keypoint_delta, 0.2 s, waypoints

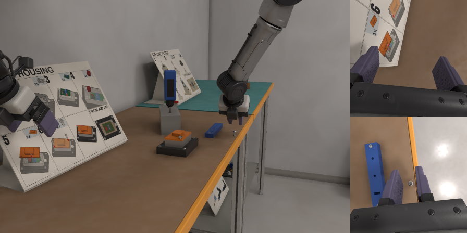R 211 284 1130, 21 77 61, 94 0 -34, 25. L -318 191 713, 23 79 57, 92 0 -38, 94. Base. Camera 347, 0 24 97, 100 1 0

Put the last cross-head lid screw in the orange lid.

R498509500 L500500500 B500500500
